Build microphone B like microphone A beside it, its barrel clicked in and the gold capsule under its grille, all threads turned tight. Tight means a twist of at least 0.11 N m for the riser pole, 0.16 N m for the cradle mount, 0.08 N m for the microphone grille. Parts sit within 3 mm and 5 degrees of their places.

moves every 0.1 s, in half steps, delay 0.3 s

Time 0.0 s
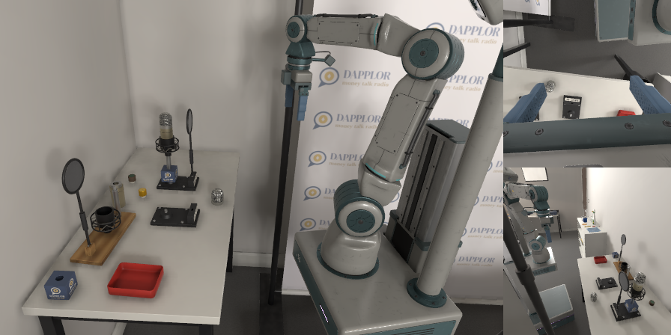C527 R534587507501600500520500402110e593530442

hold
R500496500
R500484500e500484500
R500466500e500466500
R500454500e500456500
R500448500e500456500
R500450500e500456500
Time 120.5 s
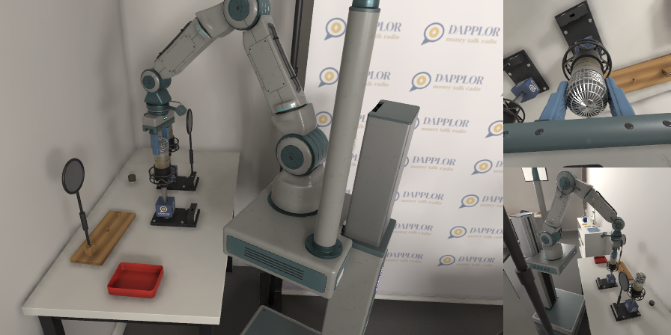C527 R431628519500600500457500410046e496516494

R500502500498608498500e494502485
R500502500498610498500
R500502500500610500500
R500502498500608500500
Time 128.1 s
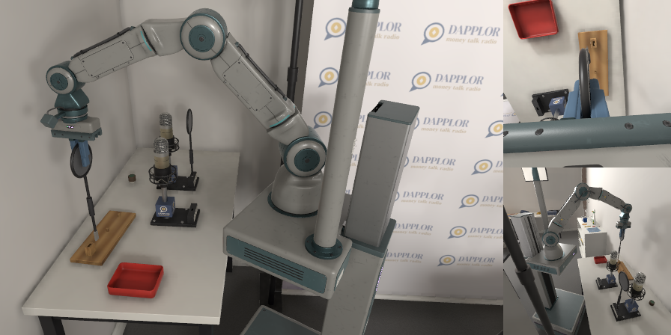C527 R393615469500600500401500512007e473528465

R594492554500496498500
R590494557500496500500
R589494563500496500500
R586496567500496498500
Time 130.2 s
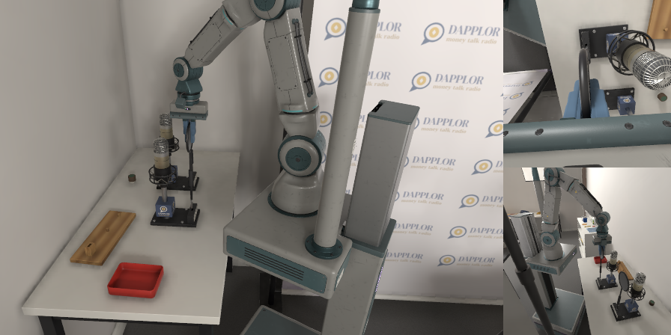C527 R455619520500600500400500502007e512507480

R503504495
R502506498
R500508500
R500510500
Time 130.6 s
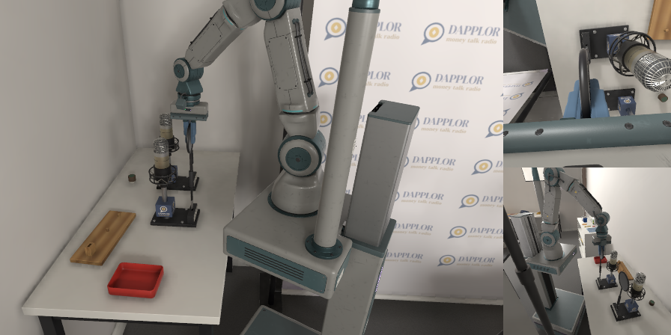C527 R455620519500600500400500502007e512507480

R500508500
R500506500
R500504500
hold
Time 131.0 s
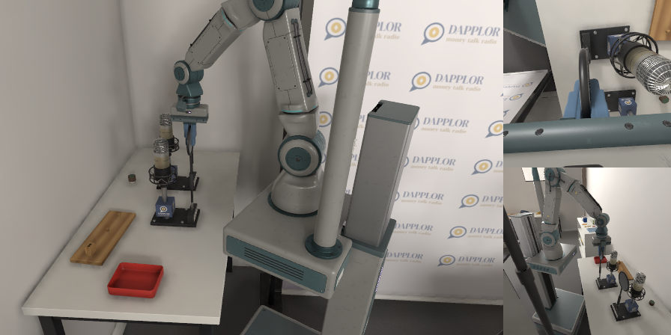C527 R455621519500600500400500502007e512507480

hold
hold
R500506500
R500514500
R500522500
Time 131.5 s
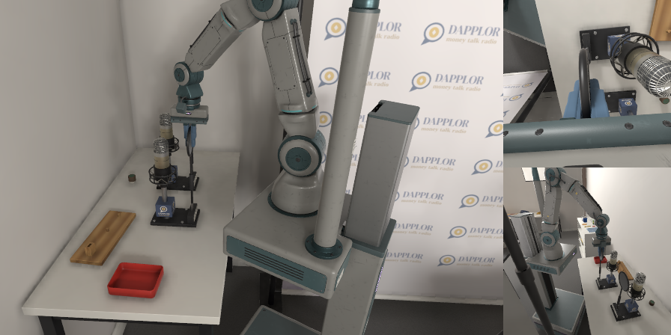C527 R455622519500600500400500502007e511508480

R500526502
R500522502
R500514502
R500508500502500500500
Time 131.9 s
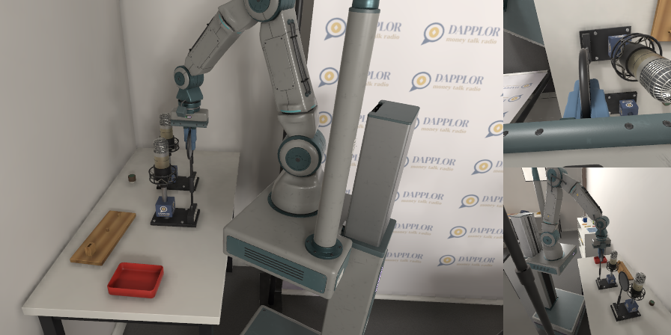C527 R455626518500600500400500502007e509508481

R500506500
hold
R500504502
hold
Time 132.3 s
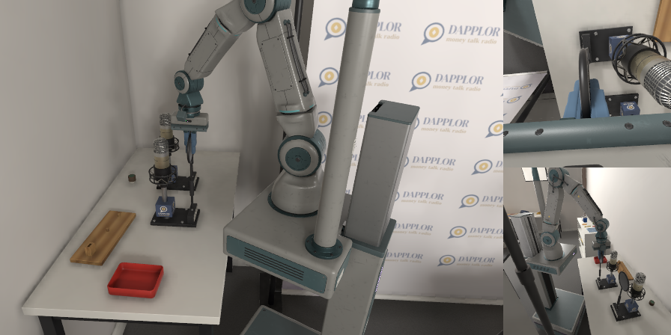C527 R455628518500600500400500502007e507509482

hold
R500504502500500500521
hold
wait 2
R500494500
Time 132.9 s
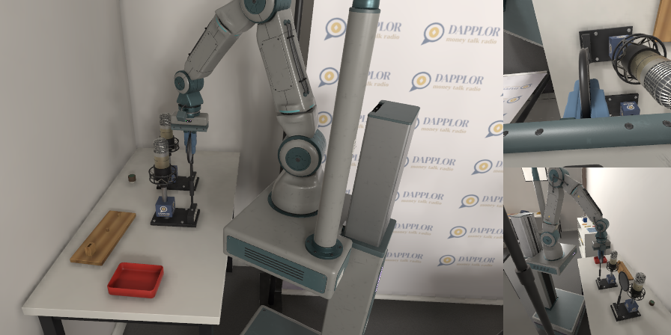C527 R455628519500600499400500503012e507509482

R500486500
R500470500
R502452500
R500434500
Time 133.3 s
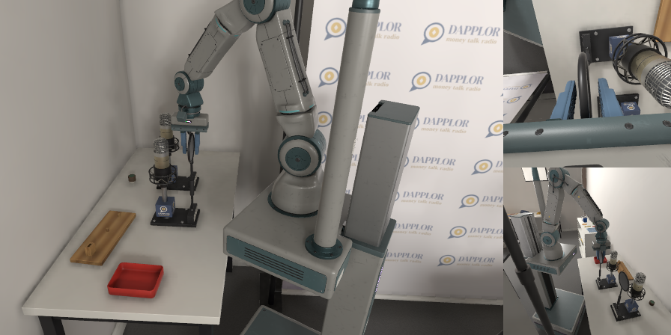C527 R455628519500600500400500503028e507509482

R500422498
R500416498
R502418500
R502432500
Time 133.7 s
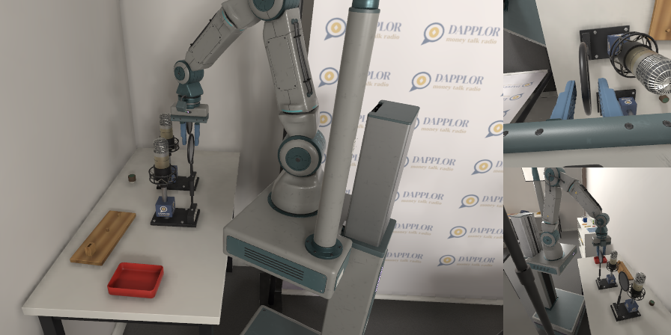C527 R455619519500600500400500503028e513507479

R500452500
R498474500
R500490500
hold
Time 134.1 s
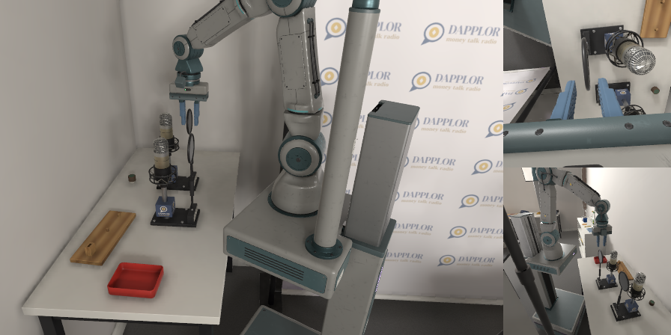C527 R455602519499600500400499503028e522505476

hold
hold
hold
hold
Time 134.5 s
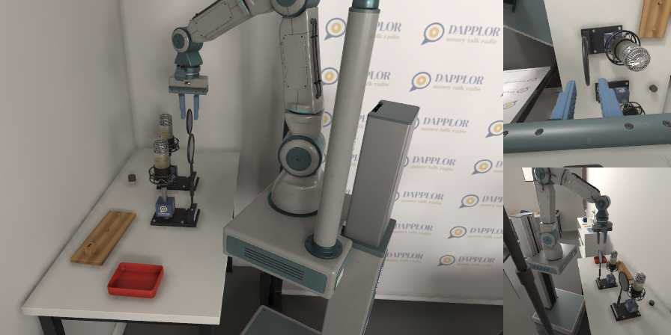C527 R455599519500600500400500503028e523505476

hold
hold
hold
hold
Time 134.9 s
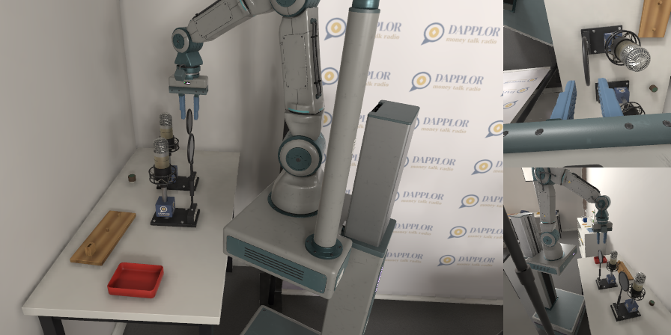C527 R455599519500600500400500503028e523505476

hold
hold
hold
hold
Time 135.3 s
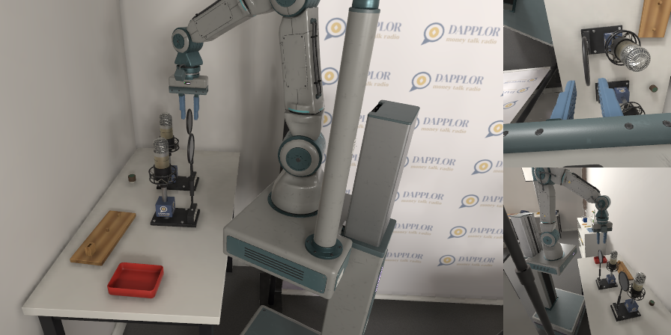C527 R455599519500600500400500503028e523505476

done
